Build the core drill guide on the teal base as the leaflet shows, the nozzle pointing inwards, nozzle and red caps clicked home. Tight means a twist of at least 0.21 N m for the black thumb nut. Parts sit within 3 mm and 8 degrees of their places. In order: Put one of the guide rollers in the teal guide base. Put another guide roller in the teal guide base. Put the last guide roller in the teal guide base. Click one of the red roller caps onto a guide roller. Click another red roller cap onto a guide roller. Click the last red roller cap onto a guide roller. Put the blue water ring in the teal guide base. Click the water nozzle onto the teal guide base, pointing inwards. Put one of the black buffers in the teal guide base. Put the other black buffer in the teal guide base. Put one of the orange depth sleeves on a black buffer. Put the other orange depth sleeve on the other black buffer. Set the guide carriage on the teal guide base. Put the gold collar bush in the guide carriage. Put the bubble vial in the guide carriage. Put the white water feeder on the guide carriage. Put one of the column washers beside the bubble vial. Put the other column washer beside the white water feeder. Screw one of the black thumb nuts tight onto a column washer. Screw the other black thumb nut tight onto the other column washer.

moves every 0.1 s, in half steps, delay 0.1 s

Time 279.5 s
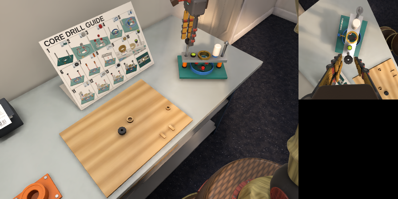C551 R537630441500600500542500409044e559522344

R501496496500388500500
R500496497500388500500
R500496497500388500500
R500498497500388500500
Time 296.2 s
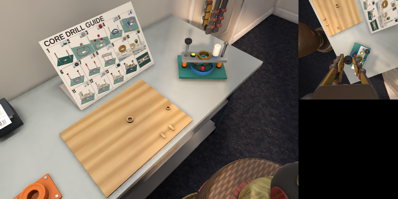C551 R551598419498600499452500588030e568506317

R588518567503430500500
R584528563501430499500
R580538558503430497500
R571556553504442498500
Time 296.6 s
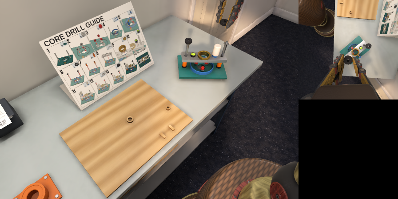C551 R570606434499600499413499549030e572511329

R564568546503458500500
R545578531501478499500
R526580519501494499500
R510568507
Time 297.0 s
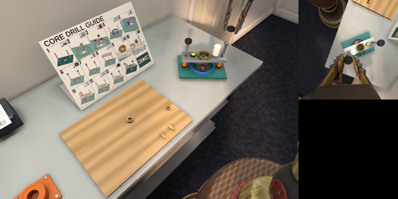C551 R578620440498600499407499538030e575517339

R503546500
R501522496
hold
hold
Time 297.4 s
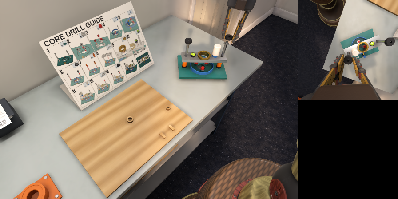C551 R578626440499600500407499538030e576519341

hold
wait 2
R498496496
R497496494
hold
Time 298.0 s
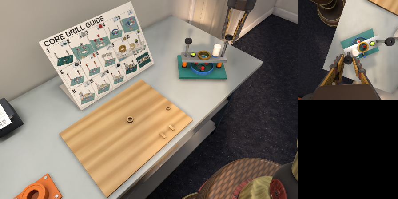C551 R578626440499600499407499538030e576519341

hold
hold
R499502499501500499500
R499508499503500497500
R499512499
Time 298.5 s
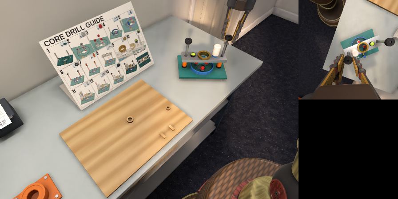C551 R578627440499600500407500538030e575519341

R499510499
R500510497
R500508497
R500504497
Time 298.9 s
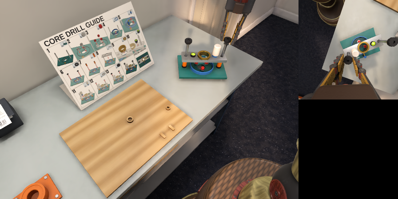C551 R578630440500600500407500538030e575520342

hold
hold
R498502496501546501500
R498502496501590501500
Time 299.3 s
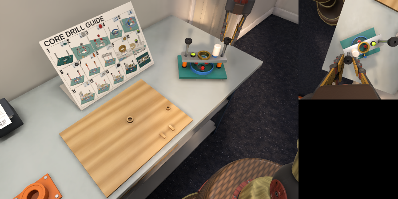C551 R578630440500600501408500540030e575520342

R498502496500612500500
R498502496499614501500
R498502496500616503500
R498502496500616503500
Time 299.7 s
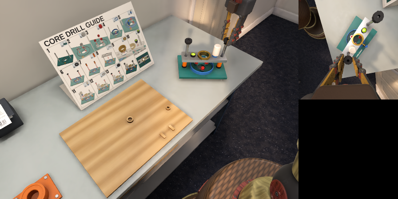C551 R578630440500600501463500593030e575520342

R498502496501616501500
R498502496501616501500
R498502496501616501500
R497500497500616503500
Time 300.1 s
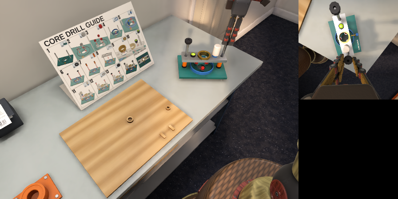C551 R578630440500600501551499586030e575520341

R497500497500616503500
R497500497500616503500
R497500497501616501500
R497500497501616501500
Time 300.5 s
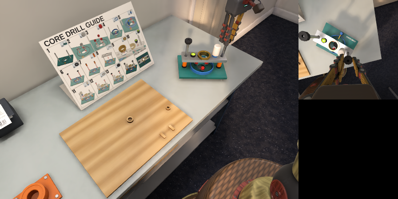C551 R578630440500600501595499531030e575520341

R497500497500614503500
R497500497500614503500
R499500499501616501500
R499500499501616501500
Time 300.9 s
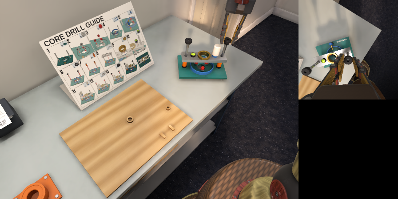C551 R578630440501600500583500444030e575520342

R499500499501616501500
R499500499501616501500
R499500499501616501500
R499500499501616501500
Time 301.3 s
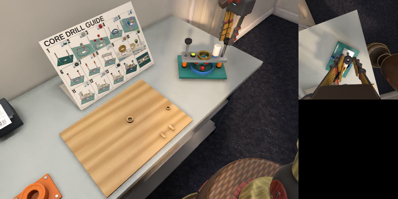C551 R578630440500600500526500403030e575520342

R499500499501616501500
R499500499503616500500
R499500499503616500500
R500500497503614500500
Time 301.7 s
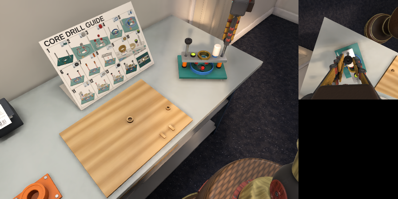C551 R578630440500600500447500415030e575520342

R500500497501614501500
R500500497501608501500
R500498497501572501500
hold
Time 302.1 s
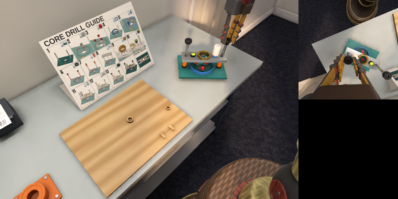C551 R578630440500600501402500478030e575520342

R500498497500506500500
hold
hold
R500498497500500500513
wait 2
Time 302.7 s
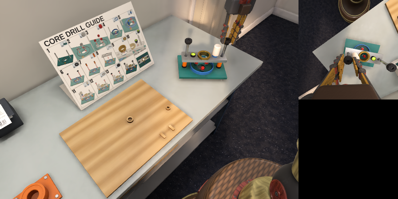C551 R578630440500600500402500480030e575520342

hold
hold
hold
hold
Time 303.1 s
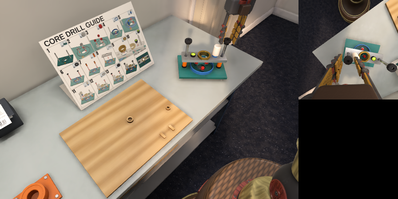C551 R578630440500600500402500480043e575520342

hold
R500494497500492500500
R500494497500454500500
R500494497500412500500
R500496497500390500500
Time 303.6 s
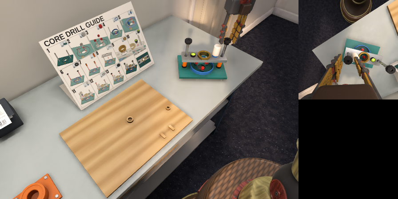C551 R578630440500600500408500460043e575520342

R500496497500384500500
R500496497500382500500
R500496497500382500500
R500496497501384499500
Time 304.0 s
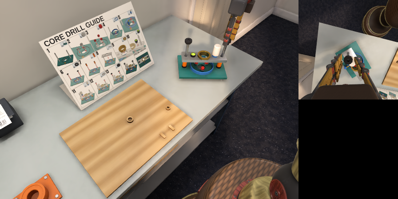C551 R578630440500600500477500403043e575520342

R500496497501384499500
R501496496500384500500
R501496496500384500500
R501498499500384500500
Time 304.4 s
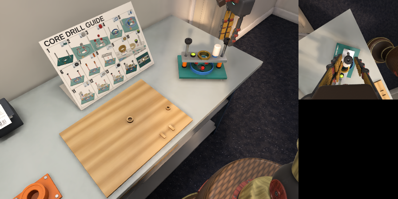C551 R578630440500600501547501412043e575520341

R500496497500384500500
R500496497499384499500
R500496497501384499500
R500496497501382499500
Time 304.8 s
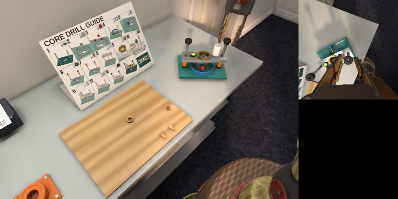C551 R578630440500600500597500476043e575520341

R500496497500382500500
R500496497499384499500
R500498497500384500500
R500496497500384500500
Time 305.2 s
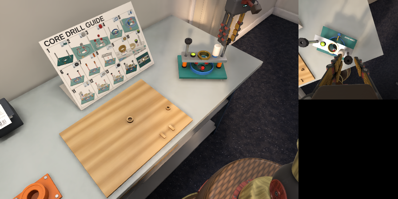C551 R578630440500600500583500555043e575520342

R500496497501384499500
R500496497501384499500
R498496496500384500500
R500496497500384500500
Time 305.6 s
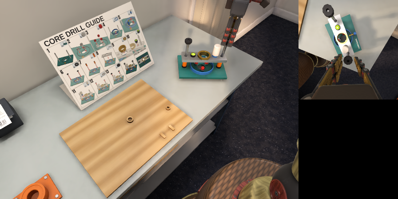C551 R578630440500600501515499599043e575520342

R500496497500384500500
R500496497501382499500
R500496497501382499500
R500496497500384500500
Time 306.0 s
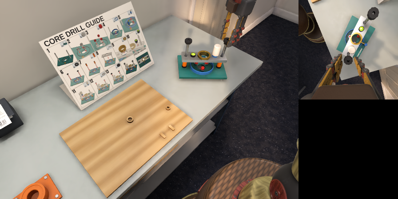C551 R578630440500600501437499577043e575520341

R500496497500392500500
R500496497500430500500
R500496497500472500500
hold
